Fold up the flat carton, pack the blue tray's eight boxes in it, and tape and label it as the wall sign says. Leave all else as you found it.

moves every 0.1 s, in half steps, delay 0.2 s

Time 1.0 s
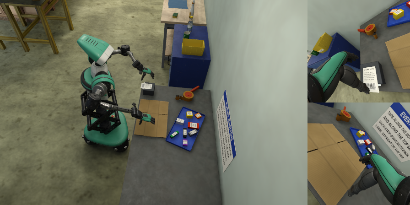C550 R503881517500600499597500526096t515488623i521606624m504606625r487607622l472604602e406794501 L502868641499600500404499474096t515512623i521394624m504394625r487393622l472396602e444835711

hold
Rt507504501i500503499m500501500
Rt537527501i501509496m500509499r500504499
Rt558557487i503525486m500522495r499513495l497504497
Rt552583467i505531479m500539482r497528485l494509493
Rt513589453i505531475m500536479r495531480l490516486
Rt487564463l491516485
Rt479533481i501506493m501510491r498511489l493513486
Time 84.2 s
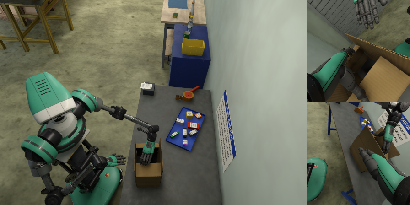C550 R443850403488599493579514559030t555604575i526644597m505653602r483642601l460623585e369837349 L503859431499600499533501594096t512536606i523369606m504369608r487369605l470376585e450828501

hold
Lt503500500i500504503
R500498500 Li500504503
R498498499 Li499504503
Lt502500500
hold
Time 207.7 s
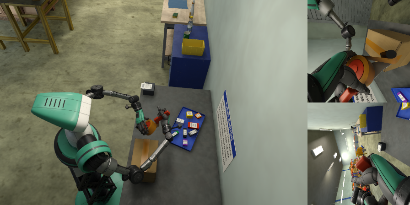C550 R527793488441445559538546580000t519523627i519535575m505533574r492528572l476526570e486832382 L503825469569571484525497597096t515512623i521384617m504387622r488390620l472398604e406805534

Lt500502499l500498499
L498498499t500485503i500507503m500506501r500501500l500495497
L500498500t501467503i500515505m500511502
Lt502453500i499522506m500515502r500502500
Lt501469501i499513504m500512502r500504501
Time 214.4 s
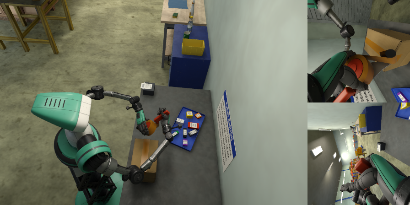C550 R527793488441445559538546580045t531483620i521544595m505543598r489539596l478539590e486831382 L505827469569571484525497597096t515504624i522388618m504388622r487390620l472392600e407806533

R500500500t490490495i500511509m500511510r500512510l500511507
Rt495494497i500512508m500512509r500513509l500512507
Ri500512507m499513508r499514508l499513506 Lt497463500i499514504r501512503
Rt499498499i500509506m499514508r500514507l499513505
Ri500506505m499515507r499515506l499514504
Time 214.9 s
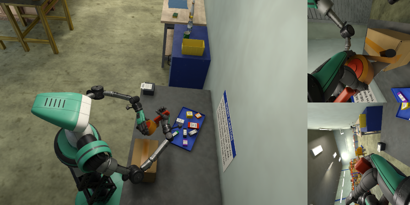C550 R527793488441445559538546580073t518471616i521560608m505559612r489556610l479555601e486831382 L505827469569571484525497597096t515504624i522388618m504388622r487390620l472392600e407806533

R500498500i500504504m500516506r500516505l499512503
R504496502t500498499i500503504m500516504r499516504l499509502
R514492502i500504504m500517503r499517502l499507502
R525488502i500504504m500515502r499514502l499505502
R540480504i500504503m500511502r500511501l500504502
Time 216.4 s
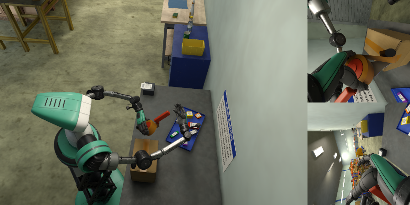C550 R557786481441445559537546581096t518472616i521583624m504600625r488601622l474589608e499810396 L505827469568571484526497597096t515504624i522388618m504388622r487391620l472392600e407805533

R499540409i500506501l500503500e490534431 Le498494504
R487538408i500506501l499504499
R480534409i500506501l499505498 Lt496465500r502509502
R479530420i500506500l499505498
R481524436i500507500
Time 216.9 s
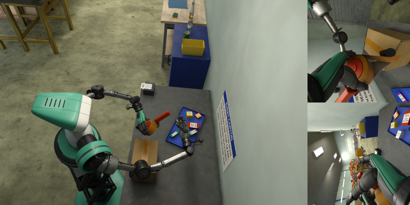C550 R557797455441445560538546580096t518472616i521593626m504600625r488601622l473596606e496818379 L505827469568571484526497597096t515504624i521388618m504388622r487390620l472392600e407805534

R487516458i500506499 Lr502511503
R493508475 Lt495465500r502512503
R498502490
hold
hold
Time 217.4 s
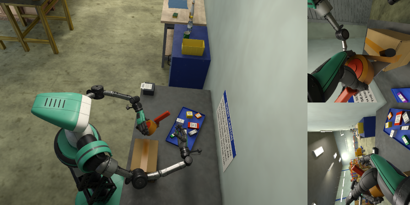C550 R555800447441445559538546580096t518472616i521599625m504600625r488601622l472600605e493822371 L505827469568571484525497597096t515504624i521388618m504388622r487391620l472392600e407805534

hold
R498486499
R498468499
R500436500
R499414502
R497400501
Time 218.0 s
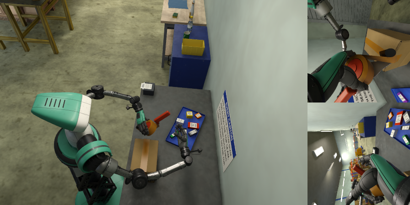C550 R555794447441445559538546580096t518472616i521600625m504600625r488601622l472600605e494820371 L505827469568571484526497597096t515504624i521388618m504388622r487391620l472392600e407805534

R498404499
R498424499
R498450499
R498476499
hold
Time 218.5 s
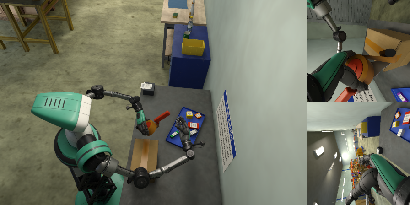C550 R555773448441445559538546580096t518471616i521600625m504600625r488601622l472600605e497814370 L505827469568571484526497597096t515504624i521388618m504388622r487391620l472392600e407805534

Lt497465500i500511503m500520502r501513503
hold
hold
B501503497
B502509492
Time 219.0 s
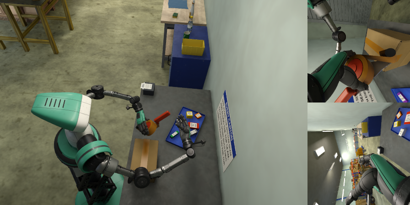C550 R555772447441445559538546580096t518471616i521600625m504600625r488601622l472600605e497814370 L505827469568571484526497597096t515504624i521388618m504388622r487391620l472392600e407805534

B503516486
B504523480
B506530474
B507537469
B509542464
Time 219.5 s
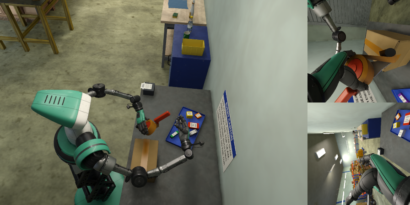C550 R552772447445445563543546578096t518471616i521600625m504600625r488601622l472600605e491814373 L503827471567571480532497595096t515504624i521388618m504388622r487391620l472392600e410805541

B510547459
L498498504 B512552453
B513558449
B514562446
B515566443
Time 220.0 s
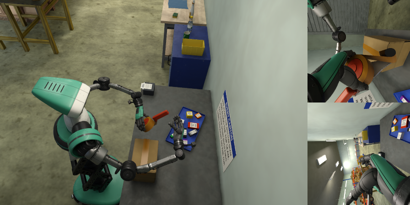C550 R545772447456445571555546570096t518471616i521600625m504600625r488601622l472600605e473814384 L500827480563571469546497589096t515504624i521388618m504388622r487391620l472392600e419805562

B516569440
B517572437
B518573435
B518575434
B518576433
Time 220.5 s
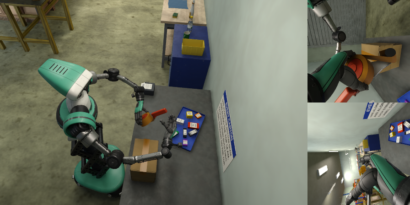C550 R535772451470445578567546558096t518471616i521600625m504600625r488601622l472600605e451814404 L498827491556571457563497578096t515504624i521388618m504388622r487391620l472392600e436805590

B518576433
B519575433
B518574434
B517573436
B517571438
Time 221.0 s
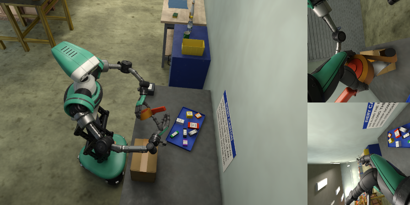C550 R525772456492445583580546538096t518471616i521600625m504600625r488601622l472600605e433814430 L499827505543571444581497559096t515504624i521388618m504388622r487391620l472392600e462805614

B516568441
B515564443
B513560447
B513556451
B511551455
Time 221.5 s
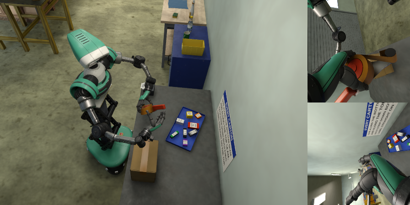C550 R519772463507445583586546523096t518471616i521600625m504600625r488601622l472600605e422814456 L502827515532571437590498543096t515504624i521388618m504388622r487391620l472392600e489805630

B510546460
B508540465
B507534471
B505527476
B504520482
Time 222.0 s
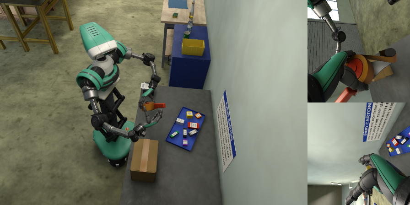C550 R515772468518445582588546511096t518471615i521600625m504600625r488601622l472600605e419814475 L506827522523571434595498530096t515504624i521388618m504388622r487391620l472392600e508805638

Lt496465500i500509503m500521502r502513503 B503513488
B502507494
hold
hold
hold
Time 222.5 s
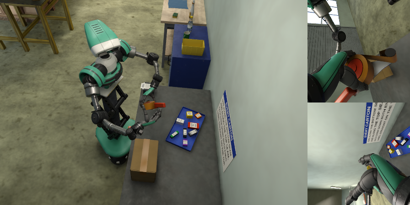C550 R514772468521445581588546508096t518471615i521600625m504600625r488601622l472600605e418814480 L507827523520571433596498527096t515504624i521388618m505388622r487391620l472392600e514805639

hold
hold
L501500503
R500502500 L500504500e498510499
R498512499e507518505 L498510499e495530496
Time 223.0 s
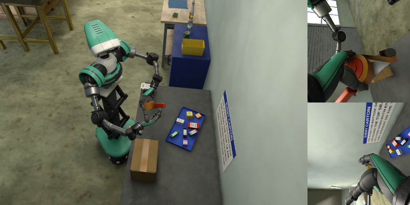C550 R514772468521445581588546508096t518471615i521600625m504600625r488601622l472600605e418814480 L507827523520571433596497527096t515504624i521388618m505388622r487391620l472392600e514805639

R498524499e510534506 L497520501e492548492
R500536500e512548507 L499532502500500500500e494562493
R502544501e510556506 L501544503e494570493
R502552501e510562506 L500552500e494574493
R500552500500500500500e507560505 L500550500500500500500e496570494
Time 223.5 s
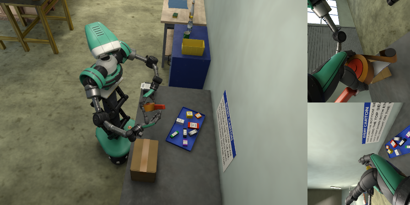C550 R514781468522445581588546508096t518471615i521600625m504600625r488601622l472600605e420823481 L507836523520571433596498527096t515504624i521388618m505388622r487391620l472392600e512817638

R499552502e506558502 L499548502e498566495
R499546502e506556502 L499544502e500560496
R499544502e506554500 L497542501e502558496
R500538500e506552500 L500538500e503554497
R500542500e504552500 L500540500e503554497
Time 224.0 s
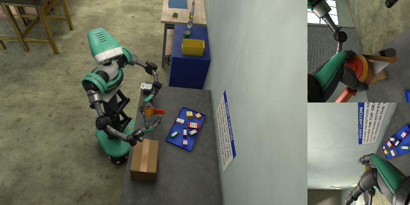C550 R514793468522445581588546508096t518471615i521600625m504600625r488601622l472600605e422838482 L507848523520572433596497526096t515504624i521388618m505388622r487391620l472392600e512834637

R498540499500500500500e504552500 L500540500e503554497
R498544499e504554500 L497540501e503556497
R499544502e504554500 L497540501499500502500e503556497
R499542502e505554498 L499540502e505554498
R499540502e505554498 L500540500e506554496
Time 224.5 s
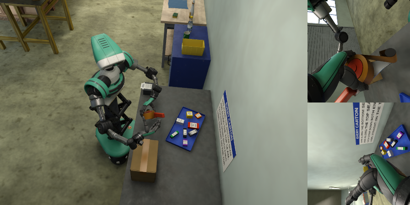C550 R514805468522445581588547508096t517471615i521600625m504600625r488601622l472600605e423851482 L507859522520572433596498526096t515504624i521388618m505388622r487391620l472392600e512848636

R500540500e505554498 L499540502e506554496
R500540500e505554498 L499538502e506554496
R498540499e505554498 L499540502e508554497
R499542502e505558498 L499542502e507556494
R499542502e505558498 L499540502e507558494
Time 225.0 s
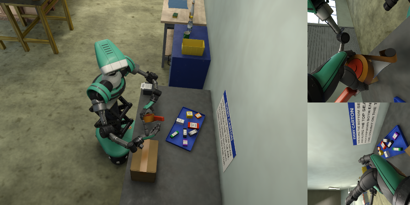C550 R514817468522445581588547508096t517471615i521600625m504600625r488601622l472600605e424865481 L507871523519572433596498526096t515504624i521388618m505388622r487391620l472392600e514862635

R497540501e505558498 L500536500e509558495
R497534503e506556496 L497532501t497465500i500508503m500522503e510554491
R497524503e509550495 L497524501499500497500e513550490
R497510503e508534497 L497512501e508534492
R496500500 L497500501e502514496
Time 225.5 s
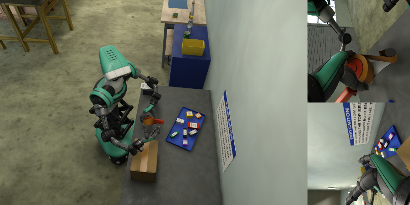C550 R514825468522445581588547508096t517471615i521600625m504600625r488601622l472600605e426880480 L507880523520572433596498527096t516504624i521388618m505388623r487391620l472392600e516877633

R495496502499500497500
hold
hold
R503504499
hold
